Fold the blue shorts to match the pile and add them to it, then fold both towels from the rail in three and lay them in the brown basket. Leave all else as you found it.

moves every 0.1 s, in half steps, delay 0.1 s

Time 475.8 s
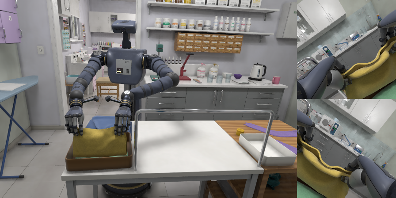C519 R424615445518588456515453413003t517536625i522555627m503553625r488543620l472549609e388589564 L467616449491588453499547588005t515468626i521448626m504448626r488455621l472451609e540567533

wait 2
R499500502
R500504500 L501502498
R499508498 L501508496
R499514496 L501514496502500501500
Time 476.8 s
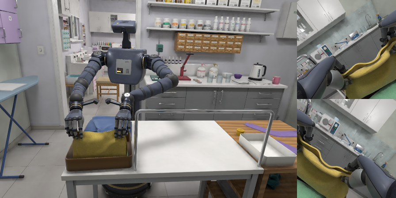C519 R424620444518588456515453413003t517536625i522555627m503553625r488543620l472549609e390589564 L467620448490588454499546589005t515468626i521448626m504448626r488455621l472451609e539569533

R500528508502500501500 L500526508
R498524514504500501500 L500524515502500501500
R497516518 L498516520502500501500e502500501
R497512524502500499500 L497512524502500499500
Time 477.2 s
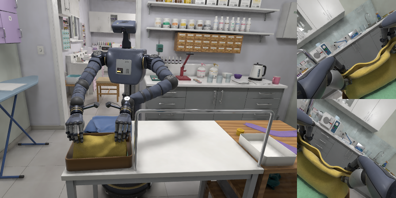C519 R424626446518589457515454412003t517536625i522555627m503553625r488543620l472549609e390591565 L467626450490589455499545589005t515469626i521449626m504448626r488455621l472451609e539572534

R498512529 L497510526504500499500
R496512528502500501500 L498512529
R499512527504500501500 L499514527
R497514526 L499516527502500501500
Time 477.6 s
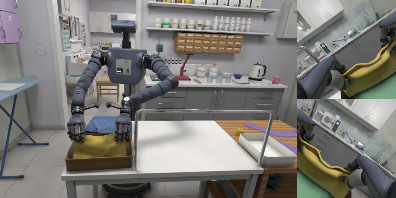C519 R423628452518589458515455412003t517536625i522555627m503553625r488543620l472549609e386597569 L466628456490590457499543590005t515469626i521449626m504448626r488455621l472451609e540573535

R497514524 L497514526504500501500
R497516524504498501500 L497514524
R497516524 L497516524502500501500
R500518523 L498518522504500501500
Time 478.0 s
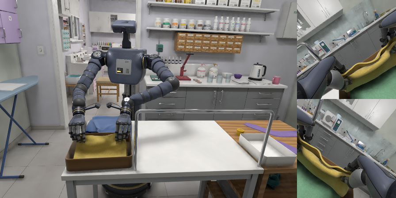C519 R422632457518590460516457411003t517536625i522554627m503553625r488544620l472549609e383601573 L466631461490590458499542591005t515469626i521449626m504448626r488455621l472451609e542575536

R498518522502500499500e487512517 L498518522
R498518522504500499500e485510515 L498518522504500499500
R498518522504500501500e490512514 L498518522
R498520522506500502500 L498518522504500501500
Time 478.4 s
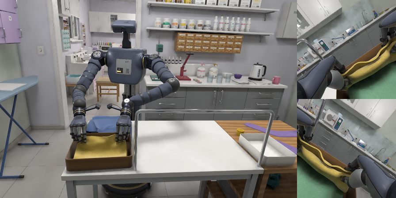C519 R422636462518591462516459410003t517536625i522554627m503553625r488544620l472549609e381604577 L466636466490591460498540592005t515469626i521449626m504448626r488455621l472451609e542577537

R498518520506500500500 L498518520506500502500
R498520520506500500500 L498520520506500500500
R498518520 L498520520506500500500e498502499
R497518518504500501500 L496520520e498502499
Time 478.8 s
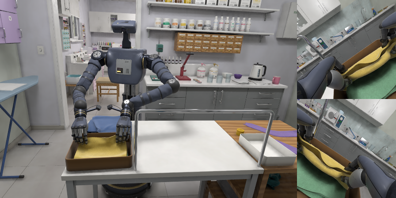C519 R422640467518592465516463409003t516536625i522554627m503552625r488544620l472549609e379607580 L465640471489592463498537593005t515469626i521449626m504448626r488455621l472451609e543579538

R497520518506500502500 L497518518504500501500
R497520516506500500500 L499520516506500500500
R499516512504500499500m502491496 L501516511
R500512508504500501500 L500512508504500501500
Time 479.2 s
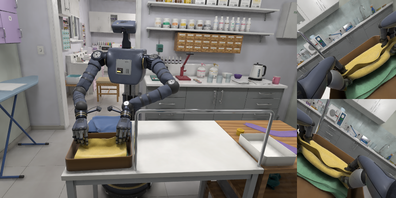C519 R421645471517593469516466407003t516536625i522554627m503552625r488544620l472549609e378609583 L465644475489594466498534594005t515469626i521449626m504448626r488455621l472451609e542580538

R500508506 L498508506
hold
hold
R500500500
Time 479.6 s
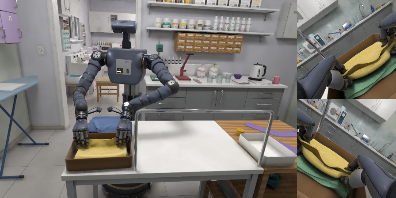C519 R421647472517594470516467407003t517536625i522554627m504552625r488544620l472549609e378609583 L464646476489594468498532595005t515469626i520449626m504448625r488455621l472451609e542581538

hold
Rt502534484i497480491 L501500502t504461483i498519491r500501499
R501502502t501522491i498490495m500500498r499508502l498507501 L501504504t503473490i500509496m500501498r499493501l498493502
R501504504t498497499i499510500m500511500r498523503l498518502 L501506504501498498500t501497498i500488501m500490500r498477502l497482502
R500504506502500501500t497481499i498521499m500521500r499533503l499528500 L499506504t499516499i500474500m500478500r499467502l500470500
R500502506504500501500t498476500i499522499m500519500r500528501l501523499 L498504506504500499500t499521499i499477499m501480500r500476500l501478499
